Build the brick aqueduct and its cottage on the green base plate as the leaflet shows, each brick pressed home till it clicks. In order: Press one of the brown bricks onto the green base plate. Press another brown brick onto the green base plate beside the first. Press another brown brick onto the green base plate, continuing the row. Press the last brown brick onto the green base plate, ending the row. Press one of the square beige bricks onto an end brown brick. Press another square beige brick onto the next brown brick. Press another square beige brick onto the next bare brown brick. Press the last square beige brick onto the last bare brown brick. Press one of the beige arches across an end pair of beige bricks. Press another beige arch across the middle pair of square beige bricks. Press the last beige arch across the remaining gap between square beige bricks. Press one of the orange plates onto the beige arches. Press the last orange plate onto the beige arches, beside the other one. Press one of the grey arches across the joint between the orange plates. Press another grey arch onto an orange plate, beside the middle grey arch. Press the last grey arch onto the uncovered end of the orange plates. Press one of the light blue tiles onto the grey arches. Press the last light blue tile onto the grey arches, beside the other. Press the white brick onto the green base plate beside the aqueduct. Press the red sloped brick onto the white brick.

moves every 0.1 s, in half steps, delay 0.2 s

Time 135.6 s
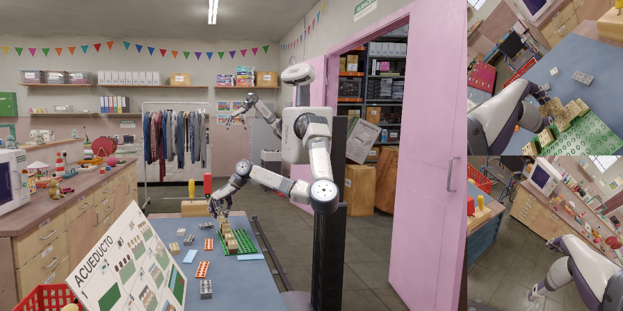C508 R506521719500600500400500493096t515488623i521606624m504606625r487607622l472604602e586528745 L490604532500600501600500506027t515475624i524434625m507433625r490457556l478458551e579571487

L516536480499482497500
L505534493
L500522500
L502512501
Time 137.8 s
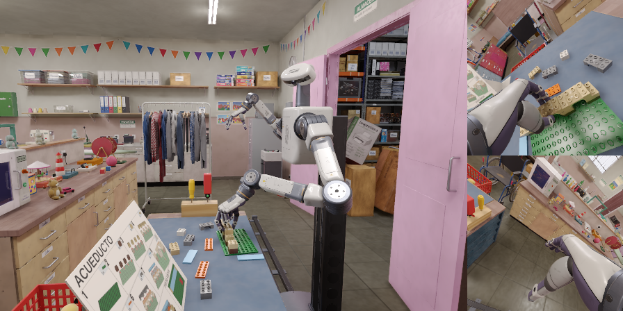C508 R506521719500600500400500493096t515488623i521606624m504606625r487607622l472604602e586528745 L495614525500600500597501523026t515475624i524434625m507433625r490457556l478458551e591572487

L500500500t501495499i499503499m500502499
Lt500501500i500499500m500499500
L500498500t500503500i501497500m500497500
L500490500t500504500i501495500m500495500
L500480500i500496500
L500474500t500502500i500496500r500501502l500501501
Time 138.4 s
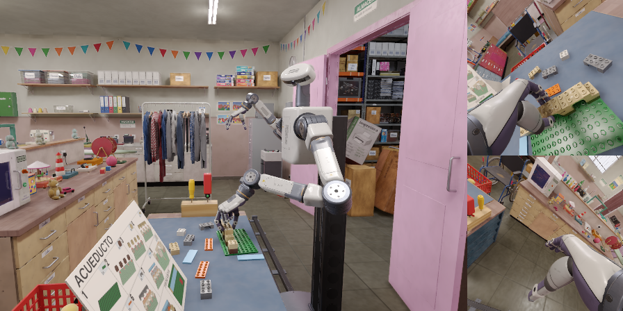C508 R506521719500600500400500493096t515488623i521606624m504606625r487607622l472604602e586528745 L495613525500600500597500523030t515477624i524432626m507431625r490457556l478458551e591572487

L500476500t500493500i499507500m500506500r500503511l501503509
L500486500t500487500i499513500m500512500r500503510
L500496500500502500500m500512500
Lt500496500m500505500
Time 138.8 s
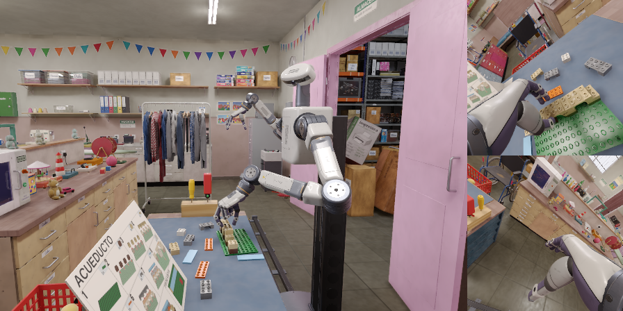C508 R506521719500600500400500493096t515488623i521606624m504606625r487607622l472604602e586528745 L495609525500600500597500523035t515478624i524428626m507428625r490459559l478460553e590571486

L500502500t500497500m500503500
L502504501500502500500t500499499i500502499
Lt501493498i499504499m499504499r500500498l500499498
L500504500t500498500i500501500m500501500r500499500l500499500
